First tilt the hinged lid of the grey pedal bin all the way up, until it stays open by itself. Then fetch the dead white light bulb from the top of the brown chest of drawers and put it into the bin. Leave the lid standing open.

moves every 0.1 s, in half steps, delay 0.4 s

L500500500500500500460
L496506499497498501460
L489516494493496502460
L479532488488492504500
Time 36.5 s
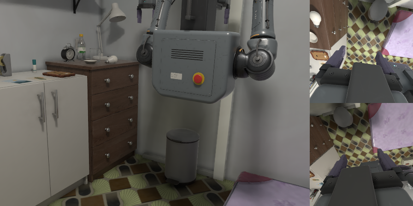C514 R579483623500600500585500447094e608450549 L487484669500600500585500447094e512445598

L468548482480486507500
L458558475475484510460
L453564471472482511460
L447566469469482514460
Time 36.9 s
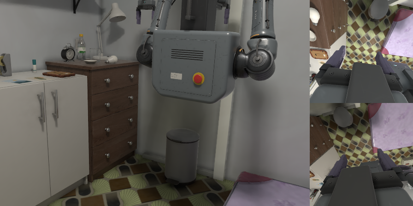C514 R579483623500600500585500447094e608450549 L485487668499600495587499450080e513446600

L446566467467484513463e512524543
L445566464469486514500e505524544
L440566462468488516500e500528551
L436568459468492516500e490526550
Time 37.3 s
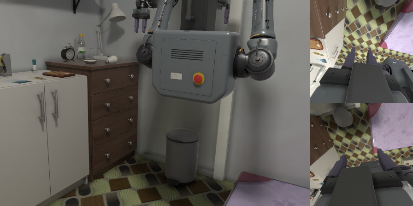C514 R579483623500600500585500447094e608450549 L474501662493596473593497463022e516450608

L437570457468494516500e472516539
L438574455471498515500e458506527
L438576455475500514500e446500518
L442578456481504512500e439494509
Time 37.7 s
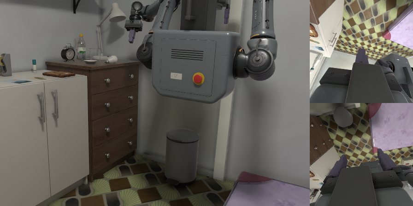C514 R579483623500600500585500447094e608450549 L463514655487587453596499471000e517454615

L447582459488510510500e442490500
L455588461495514507500e450490492
L463594462502514505500e459492491
L470598467508516501500e465492491
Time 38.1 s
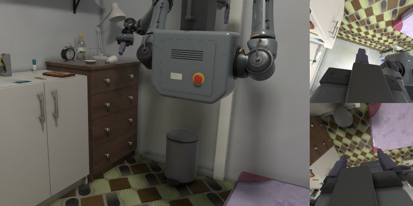C514 R579483623500600500585500447094e608450549 L448533643478572434596503472000e505456623

L478602473515518495500e472496496
L487606478523516491500e479500499
L493608480525516490500e485504507
L499608485528516487500e489512517
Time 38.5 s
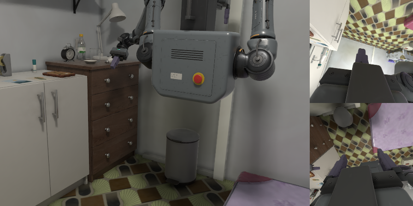C514 R579483623500600500585500447094e608450549 L439553635469571437592507462000e495454622

L504606491532514484500e492520527
L507602494534510483500e473524526
L508598497534508483500
L509594499534508483500
